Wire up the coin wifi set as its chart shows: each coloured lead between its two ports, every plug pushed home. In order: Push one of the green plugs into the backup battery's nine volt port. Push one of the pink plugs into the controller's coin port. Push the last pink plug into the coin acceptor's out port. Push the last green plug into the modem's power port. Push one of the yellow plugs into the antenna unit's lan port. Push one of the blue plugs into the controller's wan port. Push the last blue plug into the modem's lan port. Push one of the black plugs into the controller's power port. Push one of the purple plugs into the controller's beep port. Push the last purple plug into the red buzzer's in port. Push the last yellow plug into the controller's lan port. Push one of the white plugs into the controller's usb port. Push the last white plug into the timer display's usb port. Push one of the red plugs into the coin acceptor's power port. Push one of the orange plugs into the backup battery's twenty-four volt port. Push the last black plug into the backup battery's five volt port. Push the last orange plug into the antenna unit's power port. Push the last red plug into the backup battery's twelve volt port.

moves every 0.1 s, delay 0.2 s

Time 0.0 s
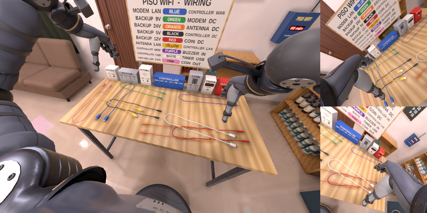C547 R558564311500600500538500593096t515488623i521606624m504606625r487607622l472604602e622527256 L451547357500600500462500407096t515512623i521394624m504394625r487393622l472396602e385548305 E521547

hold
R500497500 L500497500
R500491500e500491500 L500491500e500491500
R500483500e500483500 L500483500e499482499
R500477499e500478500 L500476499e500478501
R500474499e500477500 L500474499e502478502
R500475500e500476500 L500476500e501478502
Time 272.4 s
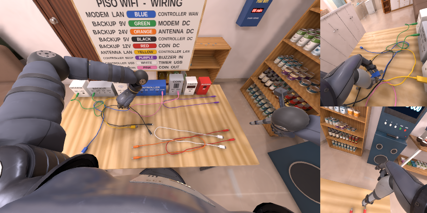C554 R628615304505594534599500486072t515488623i515606624m506543574r490540566l479539560e641550225 L451630349485597519579501561010t515467624i523442625m506441625r490457556l478458551e417550326 E513554

L510500505502518501500
L510500505502519501500
L510500505501519500500
L509500505501519500500
L509500506501518500500
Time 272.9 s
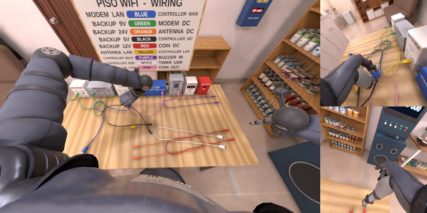C554 R628615304505594534599500486072t515488623i515606624m506543574r490540566l479539560e641550225 L457630352492596525596501530010t515467624i523442625m506441625r490457556l478458551e420549328 E513554

L508504508501515500500
L506509511501512500500
L503514514501507500500
L501517516501503500500
L500515514
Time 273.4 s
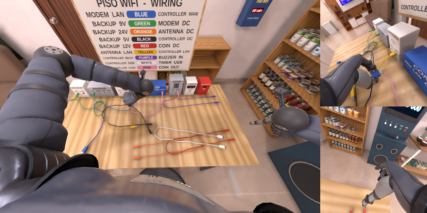C554 R628615304505594534599500486072t515488623i515606624m506543574r490540566l479539560e641550225 L461633357499596528600500502010t515467624i523442625m506441624r490457556l478458551e422548328 E513554

L499510510
L499505504
L500501501
hold
hold
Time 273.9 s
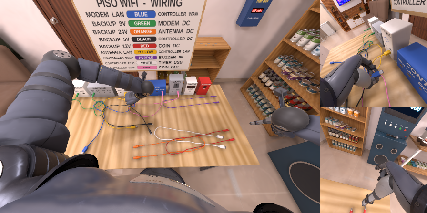C554 R628615304505594534599500486072t515488623i515606624m506543574r490540566l479539560e641550225 L461639362499596528600500501010t515467624i523442625m506442624r490457556l478458551e424552329 E513554

hold
L500502508497500499500
L499504516494499499500
L499506524491499500500
L499507528490499500500
L499506527491499499500
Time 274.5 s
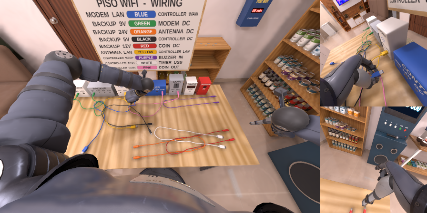C554 R628615304505594534599500486072t515488623i515606624m506543574r490540566l479539560e641550225 L461640367500597523600500502010t515467624i523442625m506442624r490457556l478458551e425552330 E513554

L499504523494499499500
L499502517
L499500512499500500500
L500499509
L500500508
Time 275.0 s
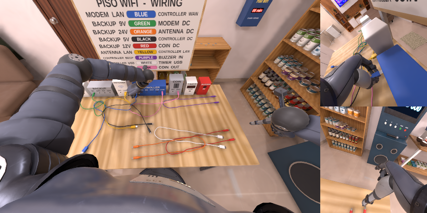C554 R628615304505594534599500486072t515488623i515606624m506543574r490540566l479539560e641550225 L461642379500599511600500503010t515467624i523442625m506441624r490457556l478458551e433556331 E513554

L500500506
L500500505
hold
hold
Li498515494m500514494
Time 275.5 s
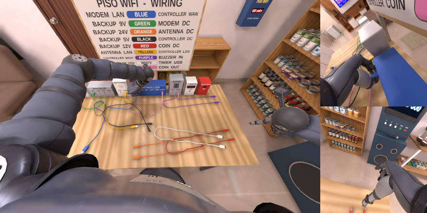C554 R628615304505594534599500486072t515488623i515606624m506543574r490540566l479539560e641550226 L461642381500599510600500503010t514467624i523442625m506441625r490457556l478458551e434556332 E513554

hold
hold
hold
hold
L502500502501498500500
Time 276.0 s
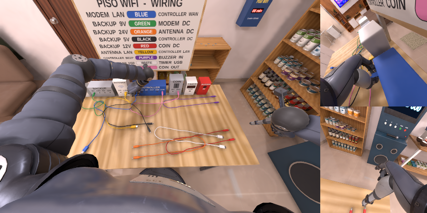C554 R628615304505594534599500486072t515488623i515606624m506543574r490540566l479539560e641550226 L461642381500599510600500503010t514467624i525442625m507441625r490457556l478458551e434556332 E513554

L503500503501496500500t505472488
L503500505501496500500
L503500506502498500500
L503500507503500500500
L503499508504501500500
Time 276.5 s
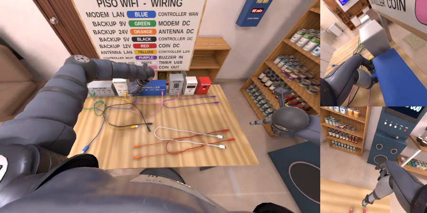C554 R628615304505594534599500486072t515488623i515606624m506543574r490540566l479539560e641550226 L461642382499599511600500508010t514467624i525442625m507441625r490457556l478458551e436557332 E513554

L503499509504501500500
L503500510t507472488m498515493
L503500510503500499500
L503500510503500499500t505472488m499514493
L502500510503501499500
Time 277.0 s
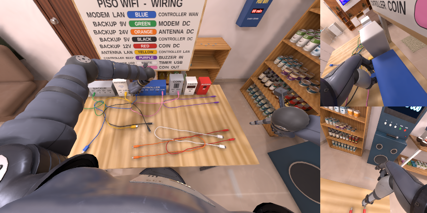C554 R628615304505594534599500486072t515488623i515606624m506543574r490540566l479539560e641550226 L462642383498599514600501508010t512466624i525442625m506441625r490457556l478458551e436557333 E513554

L502500509
hold
hold
L503499504t503485495i498508497m499507497
L503499501t500499500i500501500m500501500
Lt500502500i500499500m500499500
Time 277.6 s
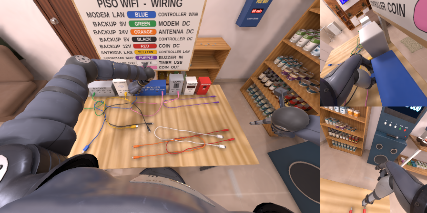C554 R628615304505594534599500486072t515488623i515606624m506543574r490540566l479539560e641550226 L461642384499599516600500508010t512466624i524442626m506440625r490457556l478458551e436557332 E513554

L502499501501500500500t500503500i500498500m500498500
L502496500t500504499i500497499m500497499
L501491499t501506500i500493499m500495499r500501502l500501501
L498483495500497500500t502504500m500495499r501504503l500500503
L495477490500493500500i499495500r500501505l500501504
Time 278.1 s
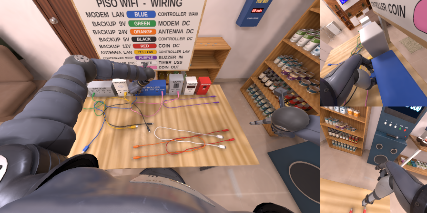C554 R628615304505594534599500486072t515488623i515606624m506543574r490540566l479539560e641550225 L462641383499598517600500508017t512469624i524437626m506436626r490457556l478458551e435556332 E513554

L492477485500489500500t502501500i500499500m500500501r500501504
L489482482500485500500i500501500r500499505l501502504
L487490480499482500500
L486496480499481499500t500500501m500501500r500499503l501501503
L486499479499480499500r500500502
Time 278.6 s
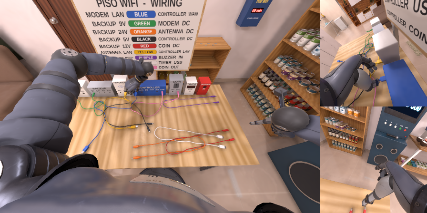C554 R628615304505594534599500486072t515488623i515606624m506543574r490540566l479539560e641550225 L459631378497598518597499523026t514473624i524432625m506432626r490459562l478460556e429551331 E513554

L486500479499480500500
L486500479499481500500r500501501l500500501
L487500479499481499500r500501501
L487500479500481499500
L486501479500481500500
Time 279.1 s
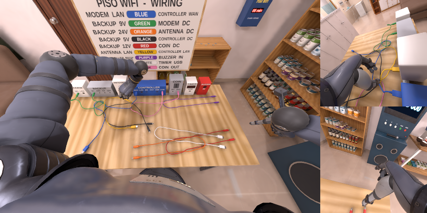C554 R628615304505594534599500486072t515488623i515606624m506543574r490540566l479539560e641550225 L451630367492599514583499556025t515473625i524433625m506433626r490459565l479461559e422552328 E513554

L486501480499481500500
L486500480499481499500
L486500480499481499500
L486501479499481499500
L486501479500481499500
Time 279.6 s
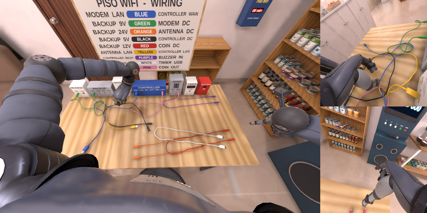C554 R628615304505594534599500486072t515488623i515606624m506543574r490540566l479539560e641550225 L444630356488599511559498581025t515473625i524433625m506433626r490460566l478461560e412553324 E513554

L486500479500480499500
L486500480499480499500
L486500480499481499500
L486500480500481500500e479496483
L486500479500481500500
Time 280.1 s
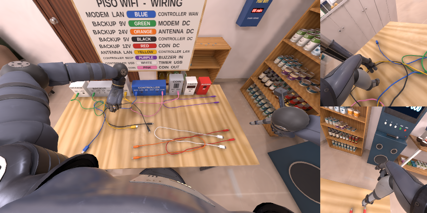C554 R628615304505594534599500486072t515488623i515606624m506543574r490540566l479539560e641550225 L435631344487599505523498597025t515473625i524433625m506433626r490460566l478461560e398554315 E513554

L486500479500481499500
L486501479500481499500
L486501480500481499500
L486500480499481499500
L486500480499481499500
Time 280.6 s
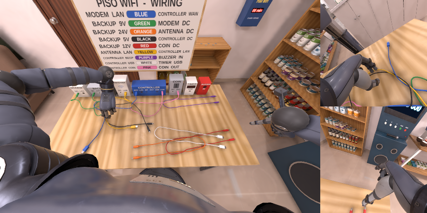C554 R628615304505594534599500486072t515488623i515606624m506543574r490540566l479539560e641550225 L428631332487599501488498599025t515473625i524433625m506433626r490460566l478461560e386553304 E513554

L486500479500481499500
L485500479500481499500
L485500479500481499500
L486500479500481499500
L486500479500481500500
